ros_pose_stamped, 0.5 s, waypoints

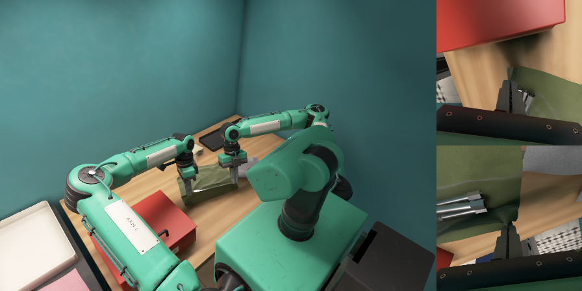R 421 -220 79, -34 14 -93, -38 -93 0, 2. L 493 -35 82, -28 11 -95, 89 -36 -30, 2. Base. Camera -63 374 841, 56 -56 -61, -69 -72 3
right_pose: {position: {x: 0.4205, y: -0.2204, z: 0.0794}, orientation: {x: -0.964, y: 0.190, z: 0.182, w: 0.036}}
right_gripper: {position: 0.0017}
left_pose: {position: {x: 0.4927, y: -0.0348, z: 0.0820}, orientation: {x: -0.819, y: -0.554, z: 0.087, w: 0.123}}
left_gripper: {position: 0.0016}
base: {forward: 0.0000, left: 0.0000, turn_left: 0.000}

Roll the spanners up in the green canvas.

right_pose: {position: {x: 0.4601, y: -0.2375, z: 0.0730}, orientation: {x: -0.934, y: 0.186, z: 0.300, w: 0.057}}
right_gripper: {position: 0.0028}
left_pose: {position: {x: 0.5331, y: -0.0494, z: 0.0757}, orientation: {x: -0.801, y: -0.543, z: 0.144, w: 0.208}}
left_gripper: {position: 0.0028}
